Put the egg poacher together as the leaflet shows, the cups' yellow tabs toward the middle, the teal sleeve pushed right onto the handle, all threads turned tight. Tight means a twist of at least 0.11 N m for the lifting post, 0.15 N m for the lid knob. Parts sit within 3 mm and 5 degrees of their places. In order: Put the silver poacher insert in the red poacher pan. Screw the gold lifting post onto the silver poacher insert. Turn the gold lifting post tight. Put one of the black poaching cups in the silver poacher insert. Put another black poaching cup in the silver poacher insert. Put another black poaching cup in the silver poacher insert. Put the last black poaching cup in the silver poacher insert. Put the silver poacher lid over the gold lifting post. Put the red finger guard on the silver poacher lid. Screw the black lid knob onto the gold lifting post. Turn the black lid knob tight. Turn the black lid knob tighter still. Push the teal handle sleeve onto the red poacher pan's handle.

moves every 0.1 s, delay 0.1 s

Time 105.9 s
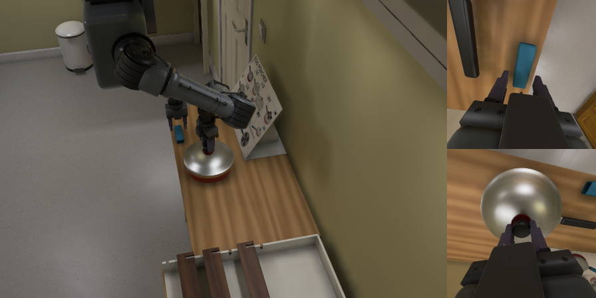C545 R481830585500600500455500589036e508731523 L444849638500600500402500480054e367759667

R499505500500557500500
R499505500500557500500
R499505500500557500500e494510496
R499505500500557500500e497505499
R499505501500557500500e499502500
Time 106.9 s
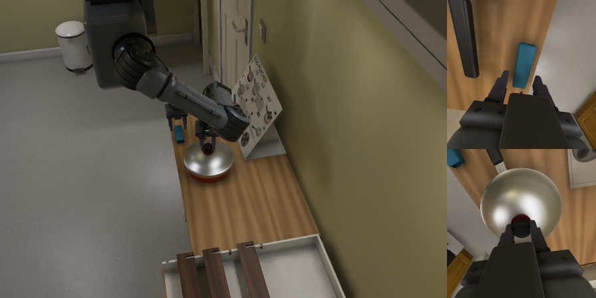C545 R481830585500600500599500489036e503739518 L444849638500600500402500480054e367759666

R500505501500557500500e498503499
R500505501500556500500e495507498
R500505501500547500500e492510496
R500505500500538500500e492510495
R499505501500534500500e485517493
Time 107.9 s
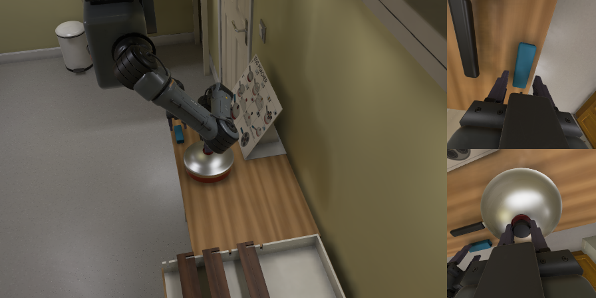C545 R481830585500600500509500400036e495747515 L444849638500600500402500480054e367759666

R500501500
hold
hold
hold
R500499500500477500500e514486505
R500499500500453500500
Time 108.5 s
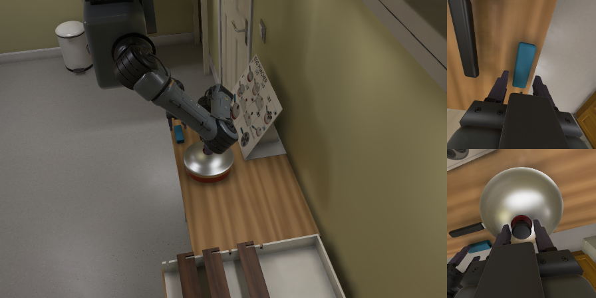C545 R481831585500600500509500400050e495748514 L444849638500600500402500480054e367759666

R501499500500444500500e521476511
R499499499500444501500e521474512
R501498499500443500500
R500499500500444500500
R499500500500444500500e510483511
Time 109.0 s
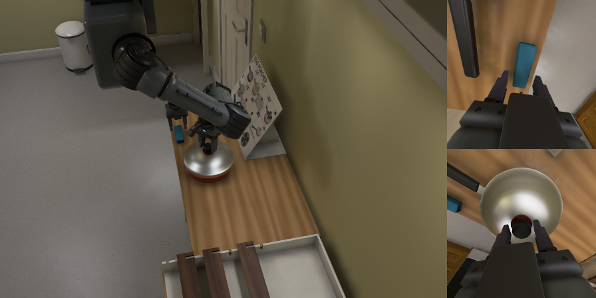C545 R481830585500600500588500453050e505736520 L444849638500600500402500480054e367759666

R501499500500443500500
R501498500500444500500e507488508
R499499500500444500500
R499499500500444500500
R500500500500443500500
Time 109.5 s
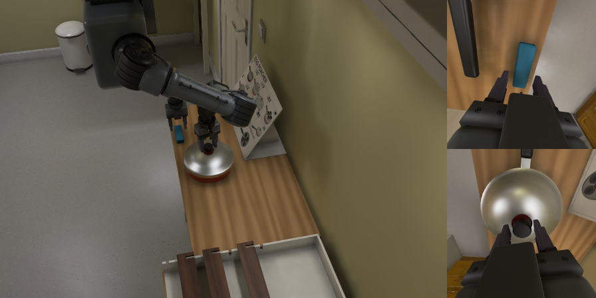C545 R481830585500600500584500555050e510728525 L444849638500600500402500480054e367759666

R500500500500443500500e507481515
R500500500500444500500
R501500500500444500500
R500500500500444500500
R501500500500444500500e503489510
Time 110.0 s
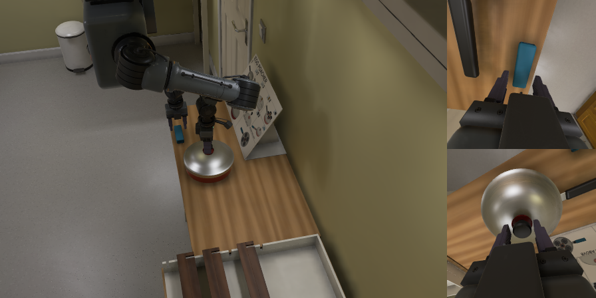C545 R481830585500600500492500600050e513719532 L444849638500600500402500480054e367759667

R500500500500443500500e501495505
R499500500500444500500e500501499
R500500500500444500500e499504497
R500500500500444500500e500499501
R500500500500443500500e500498502
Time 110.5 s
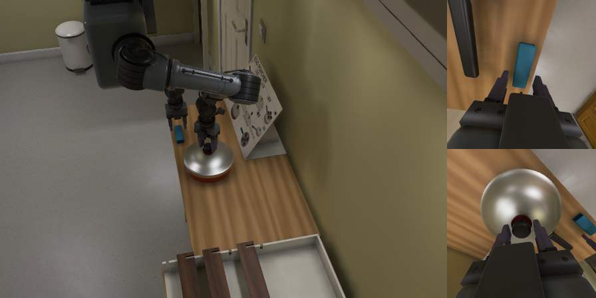C545 R481830585500600500409500541050e514716534 L444849638500600500402500480054e367759666

R500500500500443500500e500500500
R500500500500448500460e501499499
R500500500500468500460
R500500500500488500460
R500500500500498500460
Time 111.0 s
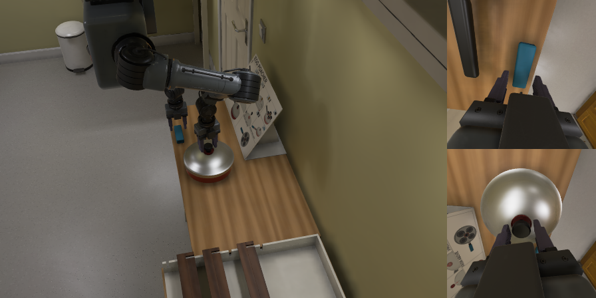C545 R481830585500600500412500452045e514715535 L444849638500600500402500480054e367759666

R500500500500500500490
R500500500500501500490
R500500500500505500490
R500502500500524500500
R500504500500545500500
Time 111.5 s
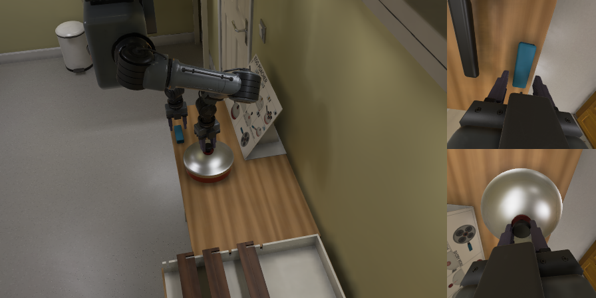C545 R481830585500600500410500457036e514715535 L444849638500600500402500480054e367759666

R500504500500555500500
R500504500500557500500
R500504500500557500500
R500504500500557500500
R500504500500557500500
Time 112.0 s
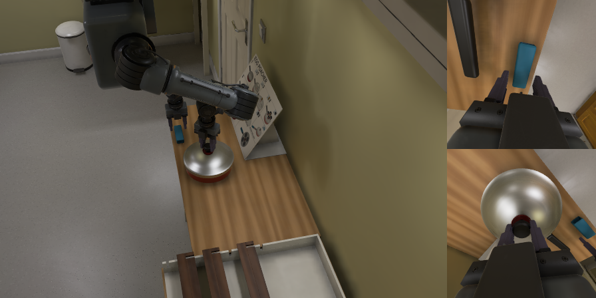C545 R481830585500600500416500555036e511725527 L444849638500600500402500480054e367759666

R500504500500557500500
R500504500500557500500
R500504500500558500500e490516490
R500504500500557500500e490515491
R500504500500557500500e489516491
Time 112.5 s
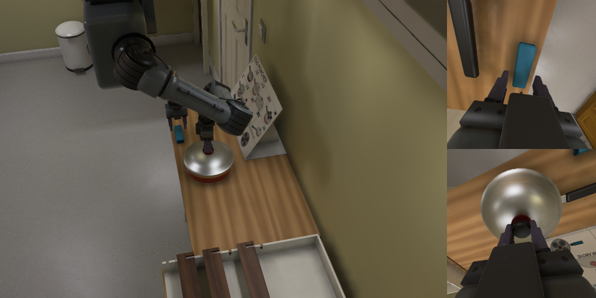C545 R481830585500600500508500600036e506735521 L444849638500600500402500480054e367759666

R500504500500557500500e492512494
R500505500500557500500e496506497
R500505499500557500500e499501499
R500505499500558500500e498502498
R500505499500558500500e499501500
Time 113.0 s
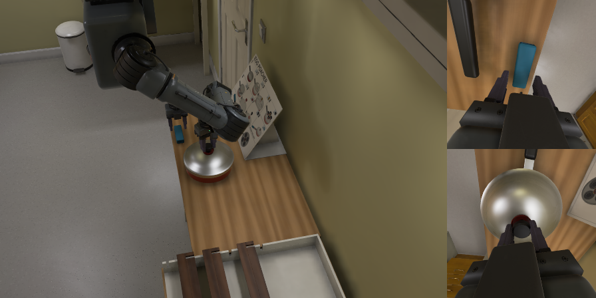C545 R481830585500600500591500541036e503738518 L444849638500600500402500480054e367759666

R500505499500557500500e497504498
R500505499500557500500e498503499
R500505499500558500500e498503499
R500505499500557500500e498502500
R499505499500555500500e495506497
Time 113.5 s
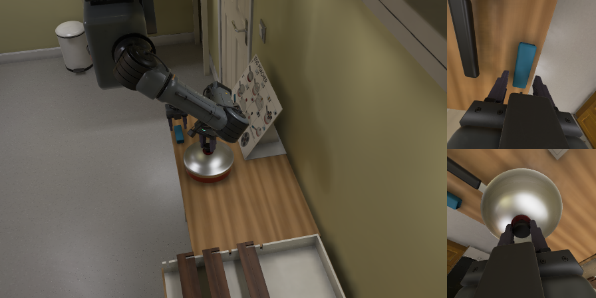C545 R481830585500600500579500439036e503739518 L444849638500600500402500480054e367759666

R499505499500549500500e492510496
R499505500500542500500e490512495
R499504500500536500514e480522491
R499505500500523500500e480522491
R499505499500509500500e489511496
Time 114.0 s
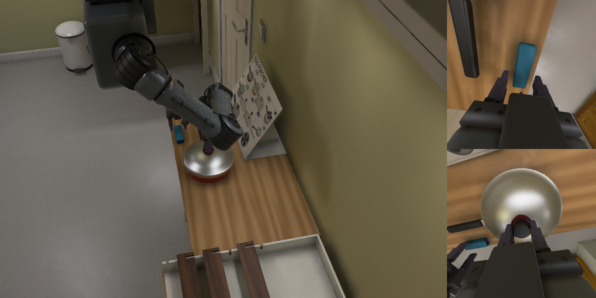C545 R481830585500600500512500401036e498745515 L444849638500600500402500480054e367759666

hold
hold
hold
hold
hold
hold
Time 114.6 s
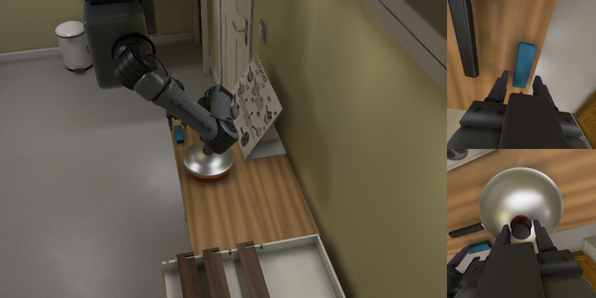C545 R481831585500600500509500400050e495748514 L444849638500600500402500480054e367759666

R500499501500476500500e513486505
R500499501500452500500
R502498500500444500500e517481508
R499499499500444501500
R500499500500444500500
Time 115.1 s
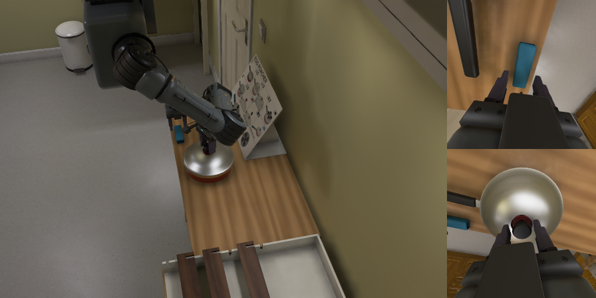C545 R481831585500600500569500428050e501741517 L444849638500600500402500480054e367759667

R500499500500444500500
R500499500500444500500e512483510
R501498500500444500500
R500498500500444500500
R499499500500443500500
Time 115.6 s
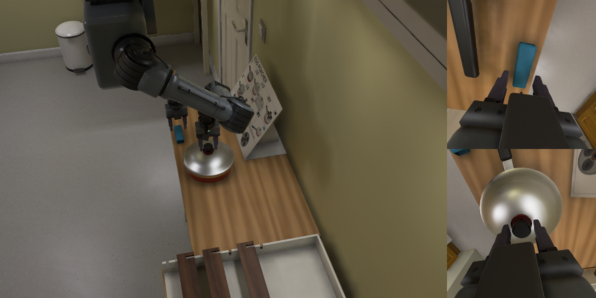C545 R481830585500600500597500525050e507733521 L444849638500600500402500480054e367759666

R500500500500443500500
R501500500500444500500
R500500500500444500500
R500500500500444500500
R500500500500443500500
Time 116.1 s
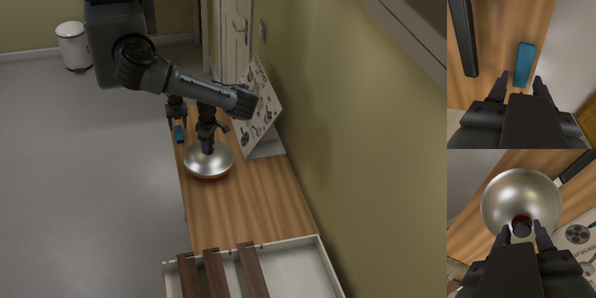C545 R481830585500600500524500597050e511725527 L444849638500600500402500480054e367759666

R500500500500444500500
R500500500500444500500e505480518
R500500500500444500500e504483515
R500500500500444500500e501495504
R499500500500443500500e500502497
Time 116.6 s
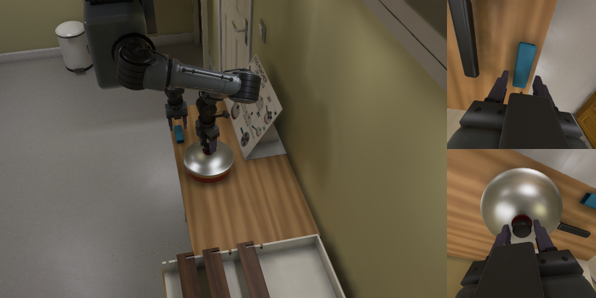C545 R481830585500600500426500567050e514716535 L444849638500600500402500480054e367759666

R500500500500444500500e500500499
R500500500500444500500e500500499 L500501500
R500500500500443500500e500502497 L500510500
R500500500500447500460e501498501 L500518500
R500500500500467500460 L500519500
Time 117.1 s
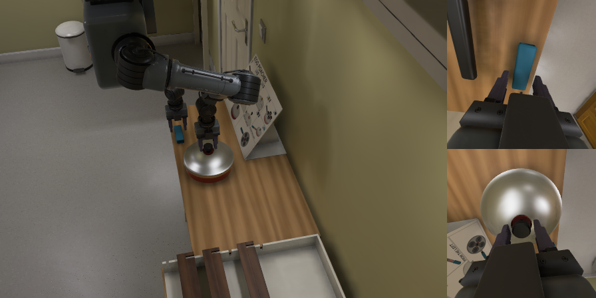C545 R481830585500600500405500468050e514716535 L444852638500600500402500480054e368759667

R500500500500489500460 L500516500500500500460
R500500500 L499509500500500500460
R501500500500500500460 L500503500500500500460
R500500500500500500490 L500500500500500500460
R500500500500500500490 L500500499500500500463
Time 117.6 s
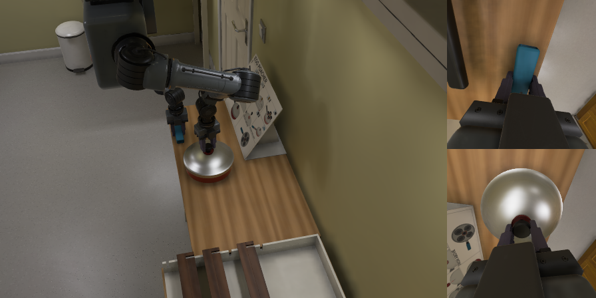C545 R481830585500600500413500450037e514715536 L444858638500600500402500480035e371760669

R500500500500500500490
L500498501
L500491504
L499484510
L499484523
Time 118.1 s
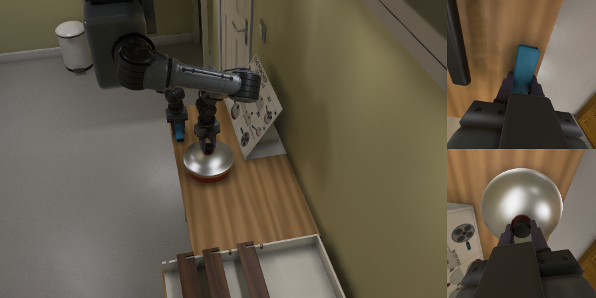C545 R481830585500600500413500450037e514715536 L444855639500600500402500480034e371760669

L500489536
L503495543
R500500500500504500500 L508498544
R500502500500524500500 L521500537
R500505501500545500500 L533500527
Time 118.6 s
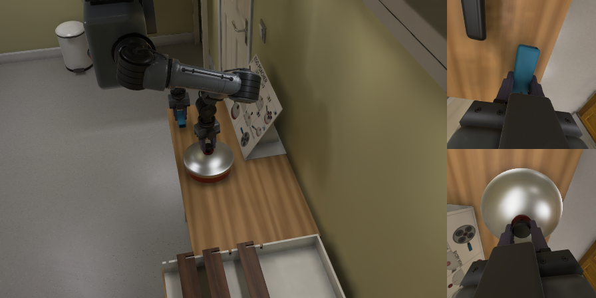C545 R481830585501600500410500457037e514715535 L446851659500600500402500480034e367760664

R500505500500555500500 L537500515
R500505500500557500500 L532500508e530514492
R500505500500557500500 L523499503
R500505500500557500500 L514499501
R500505500500557500500 L506500501
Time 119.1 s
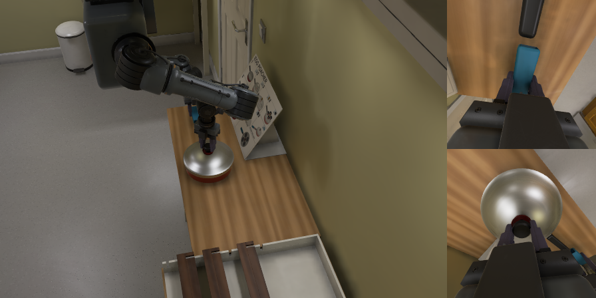C545 R481830585500600499416500554037e511725528 L463851665500600500402500480034e383768660

R500505500500557500500 L502500500
R500505500500558500500
R500505500500558500500e490517489
R500505500500557500500e490516491
R500505500500557500500e489516491
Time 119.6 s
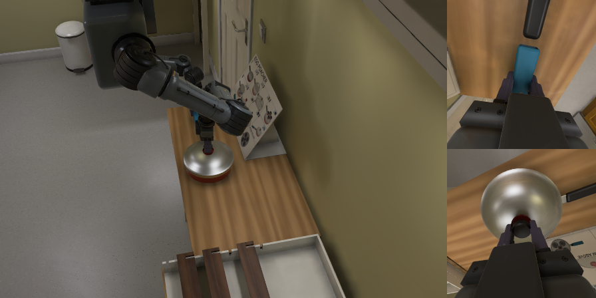C545 R481830585500600500508500600037e506735521 L464851665500600500402500480034e384768660

R500505500500558500500e489515491
R500505500500557500500e494507496
R500505499500557500500e498502499
R500505499500557500500e498502499
R500505499500557500500e499501500
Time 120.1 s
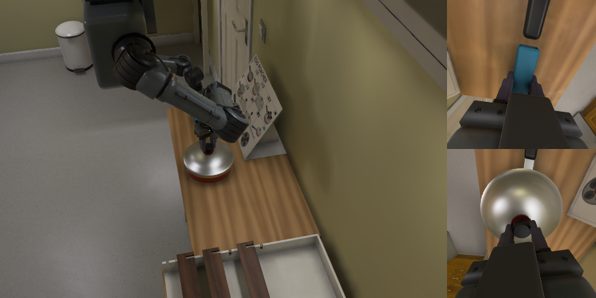C545 R481830585500600500591500541037e503739518 L464851665500600500402500480034e384768660

R500505499500557500500e497504499
R500505499500557500500e498503499
R500505499500558500500e497504499
R500506499500558500500e497503500
R500506499500558500500e496505499
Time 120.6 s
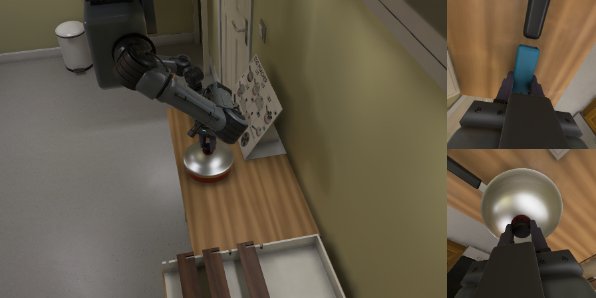C545 R481830585500600500580500440037e502740517 L464851665500600500402500480034e384768660

R500505499500557500500e492510496
R499505499500553501500e481521491
R499505499500535501500e480521491
R499505499500514500500
hold
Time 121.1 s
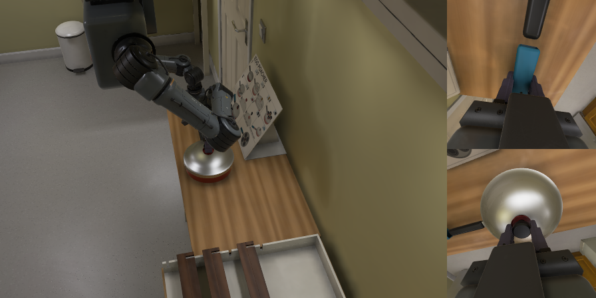C545 R481830585500600500511500401037e497746515 L464851665500600500402500480034e384768660

hold
L501500496
L501500492
L502500490
L502500490
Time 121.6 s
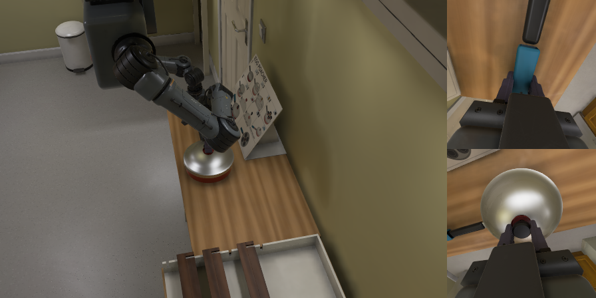C545 R481830585500600500510500401037e496747515 L464851663500600500402500480034e384768660

L503500485
L505500477
L506501469499500499500
L507501465
L507500465
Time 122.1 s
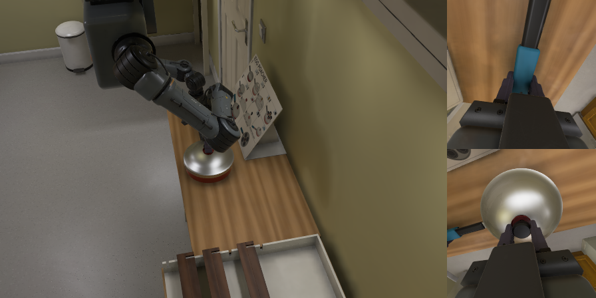C545 R481830585500600500510500400037e496746515 L466851654500600501402500479034e385768660

L508500464
L507501466
L506500469
L505500473
L505500477
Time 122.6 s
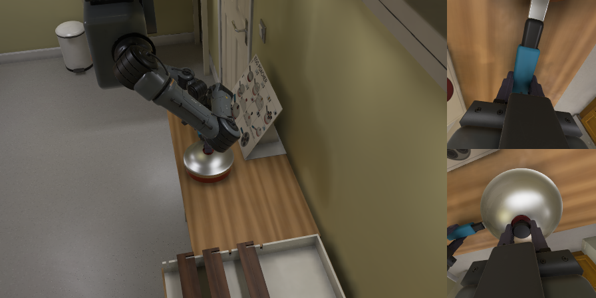C545 R481830585500600500510500400037e496746515 L469851640500600501402500479034e388769660

L503500484
hold
hold
R499505501 L501500495
R500505501 L500500502
L499500503
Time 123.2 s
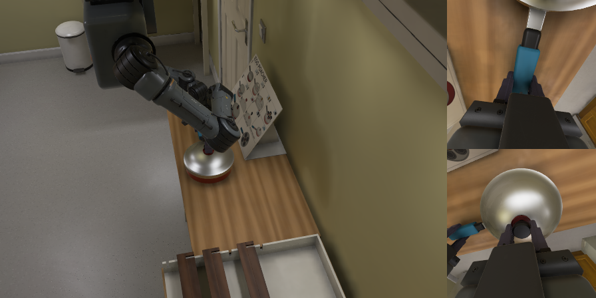C545 R481830584500600500509500400037e496746515 L470851637500600502402500479034e390770660

L499500503499500500500
hold
R500504500
R500503500 L500500502
R501501500500501500525e495504496 L500500500500500500526
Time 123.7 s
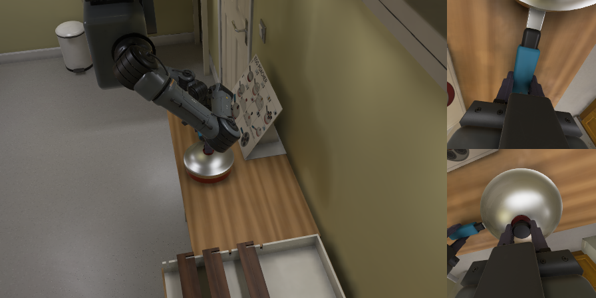C545 R481830584500600500509500400037e496747515 L470851637500600500402500479034e389770659

R501500500e495505496
hold
hold
hold
hold
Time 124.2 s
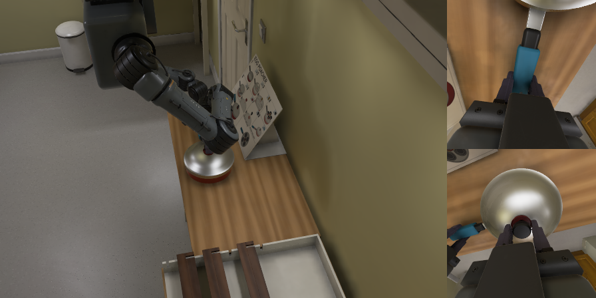C545 R481830584500600500508500400049e495748514 L470851637500600500402500479034e389770659

hold
hold
hold
hold
R499499500500498500500 L500498500
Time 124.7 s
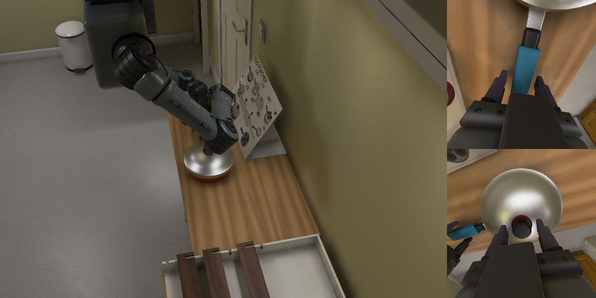C545 R481830584500600500508500400062e495748514 L470851638500600500402500479060e389770659

R499491501500492500500e509491502 L500489500
R500483501500485500500e518481506 L499478501
R501476500500475500500e526469509 L494468506
R500472500500468500500e531459513 L487464514
R500470500500465500500e531453516 L479468523
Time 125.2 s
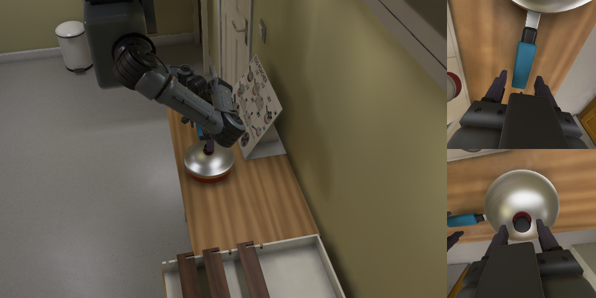C545 R481824585500600500531500405062e502740516 L469842639501600500402500479060e385770651

R500471499500466501500e527451517 L474474529
R500474500499472501500e521454518 L475481527
R501479500499479500500e515461515 L480487521
R500488500500488500500e508476509 L489493512
hold
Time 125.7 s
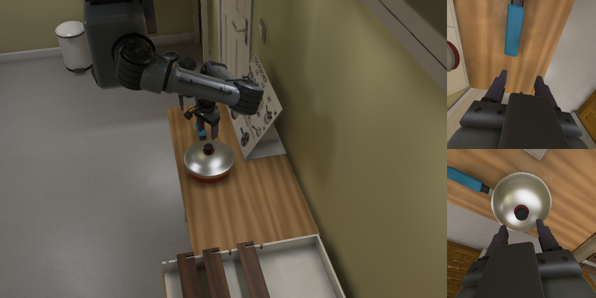C545 R481809585500600500577500436062e515715525 L457829652501600499402500479060e378766625

hold
hold
hold
R500500500
hold
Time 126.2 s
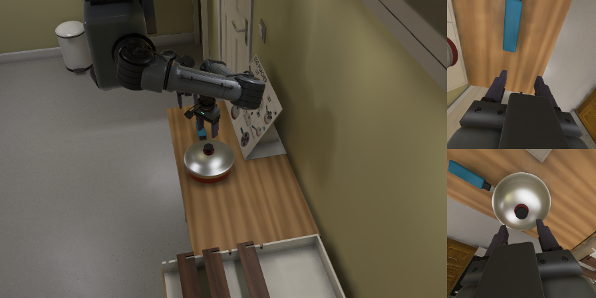C545 R481808584500600500579500439062e516713526 L456829653500600500402500479060e378766624

hold
hold
hold
hold
hold
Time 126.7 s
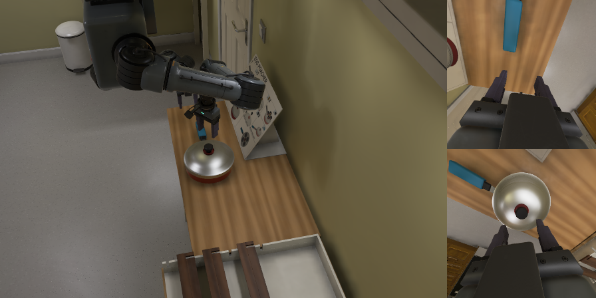C545 R481808584500600500579500439062e516713526 L456829652500600500402500479060e378766624

hold
hold
hold
hold
hold
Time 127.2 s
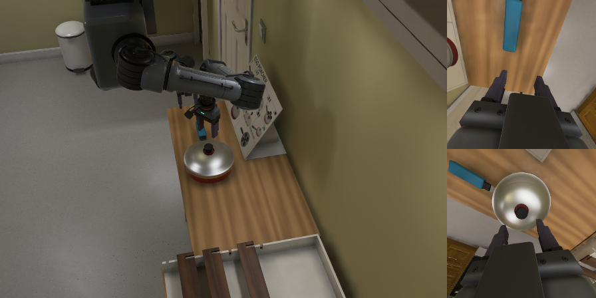C545 R481808584500600500579500439062e516713526 L456829652500600500402500479060e378766624

done
